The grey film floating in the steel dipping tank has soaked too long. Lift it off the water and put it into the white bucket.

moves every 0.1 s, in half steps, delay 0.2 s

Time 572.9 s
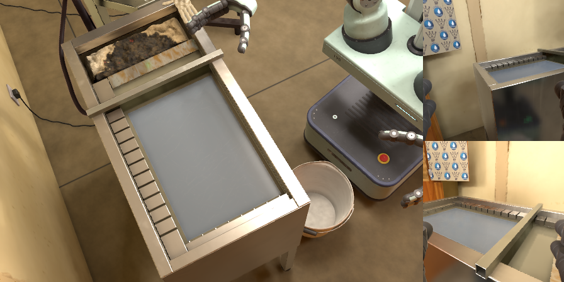C564 R475798484447507416416505554152t500408677i515590678m485590678e567727566 L588791368401507486486505599152t500592677i515409678m485409678e696726431

hold
R498500500502498500500
R494500502506496500500
R488500501510494499500
R484502501514490497500
R480500499520486497500
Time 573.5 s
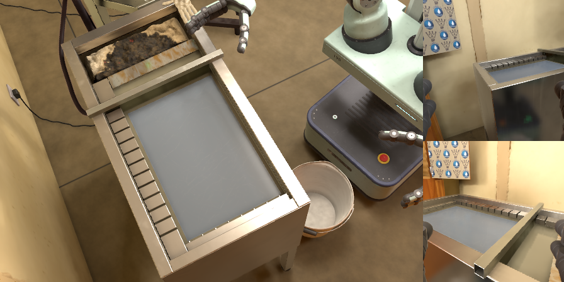C564 R474799484449510415414503552152t500408677i515590678m485590678e567727566 L588791368401507486486505599152t500592677i515409678m485409678e696726431

R476500496524484498500
R477498490526484498500
R477500486526484498500
R479498483524486496500
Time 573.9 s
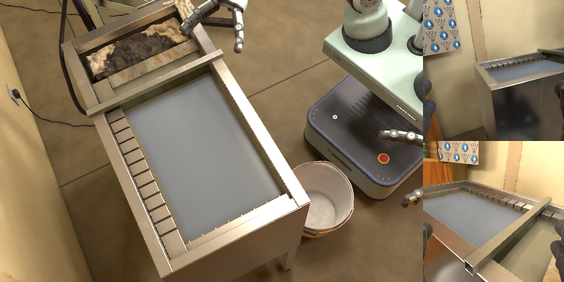C564 R470799483457523412410498543152t500408677i515590678m485590678e566727565 L588791368401507486486505599152t500592677i515409678m485409678e696726431

R481496479524486496500
R486494473524488498500
R488494469522488497500
R488494465522488495500
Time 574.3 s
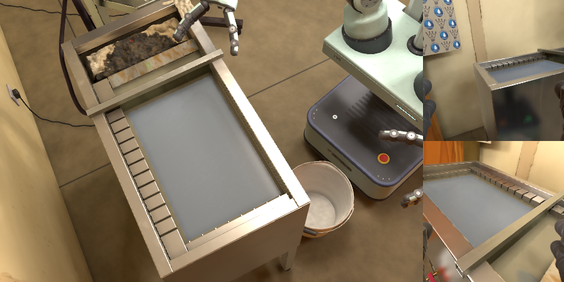C564 R467799479468539414406493532152t500408677i515590678m485590678e563728564 L588791368401507486486505599152t500592677i515409678m485409678e696726431

R491494461522490495500
R493492457520492495500
R495490452518492495500
R496492446518492497500
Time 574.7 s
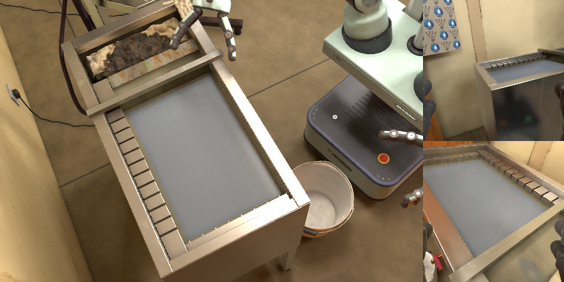C564 R465798471476555420403491522152t500408677i515590678m485590678e557729560 L588791368401507486486505599152t500592677i515409678m485409678e696726431

R498492440520494497500
R499490432518496495500
R499488426518498495500
R501492418516500493500
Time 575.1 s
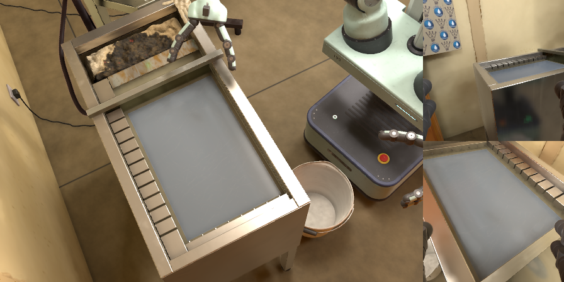C564 R464797460481565426402491517152t500408677i515590678m485590678e553730555 L588791368401507486486505599152t500592677i515409678m485409678e696726431

R502490410515502493500
R503494402513506493500
R499496398512510495500
R497498396508514495500
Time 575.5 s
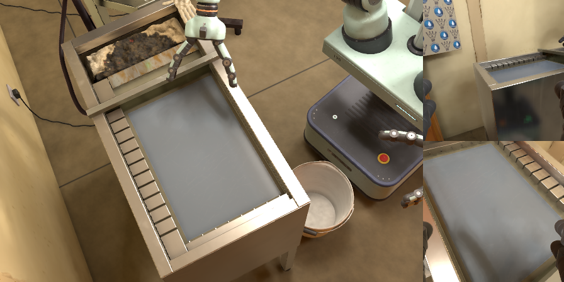C564 R464795443485574434402494516152t500408677i515590678m485590678e546732544 L588791368401507486486505599152t500592677i515409678m485409678e696726431

R493504397504520494500
R490508411502522494500
R489510429500522496500
R487510449498518498500
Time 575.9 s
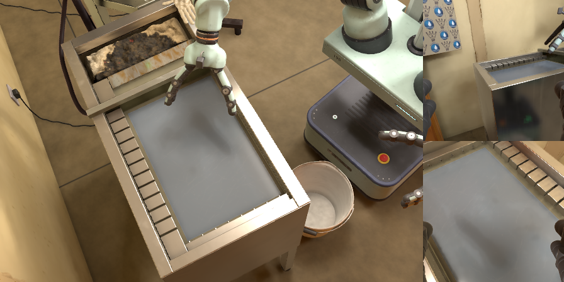C564 R463796419481579441404498529152t500408677i515590678m485590678e540737522 L588791368401507486486505599152t500592677i515409678m485409678e696726431

R488510465496514500500
R491506481496508500500
R496502494498504500500
hold
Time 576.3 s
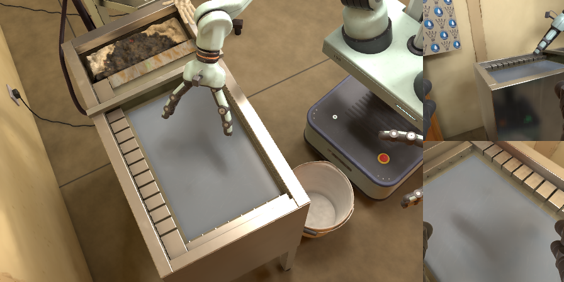C564 R461797411476578442408500539152t500408677i515590678m485590678e540739515 L588791368401507486486505599152t500592677i515409678m485409678e696726431

hold
hold
R496518494t500502500i500498500m500498500
R493538484t500505500i500495500m500495500
R492562473
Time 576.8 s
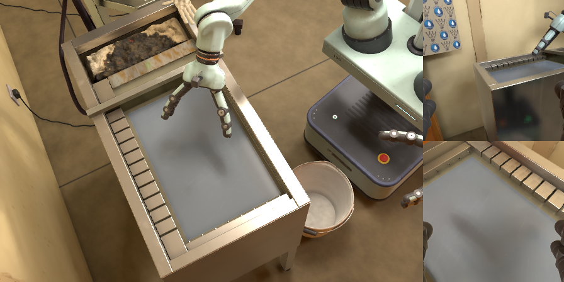C564 R461798411476578442408500539152t500408677i515590678m485590678e540739514 L588791368401507486486505599152t500592677i515409678m485409678e696726431

R492574467t500504500i500496500m500496500
R492584469t500504500i500496500m500496500
R492590475i500496500m500496500
R493590484500500502500t500503500i500496500m500496500
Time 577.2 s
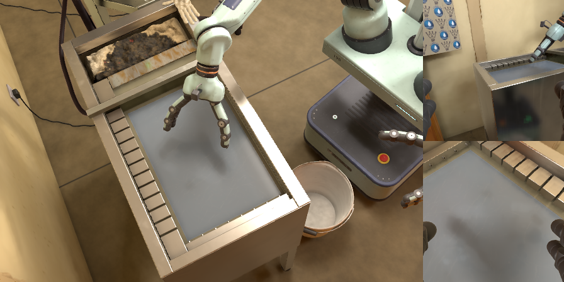C564 R459809406476578442408500539149t500413677i515585678m485585678e537743510 L588791368401507486486505599152t500592677i515409678m485409678e696726431

R495588490t500503500i500496500m500496500
R498578494i500496500m500496500
R498566496t500503499i500497499m500497499
R498550498t500503499i500497499m500497499
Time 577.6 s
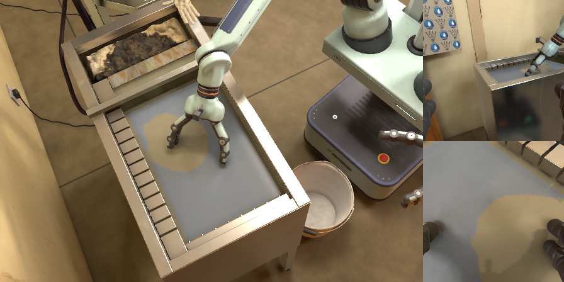C564 R458827402475578443408500539139t500418677i515579679m485579679e532749506 L588791368401507486486505599152t500592677i515409678m485409678e696726431

R500536498t500503500i500496500m500496500
R500518500t500504500i500495500m500495500
R500506502t500504500i500495500m500495500
Rt500504500i500495500m500495500
